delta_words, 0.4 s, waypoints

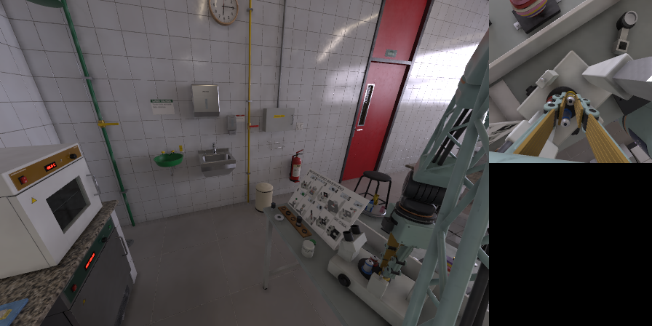R 531 580 419, 0 100 0, -35 0 -94, 23. Base. Camera 713, 0 37 93, 100 0 0

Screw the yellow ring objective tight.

R away 1 cw 30 close 8 B500500500
